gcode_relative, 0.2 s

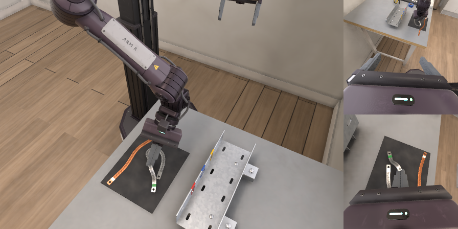R 386 -502 30, 5 -63 -77, -87 -40 27, 0. L 340 50 230, 28 -73 -62, -92 -38 3, 110. Camera 674 -780 698, -40 52 -75, 80 60 0

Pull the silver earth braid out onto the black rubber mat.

T1 G91 G1 X-0.3 Y-0.2 Z-0.1 A0.0 B0.0 C0.0 S20.0
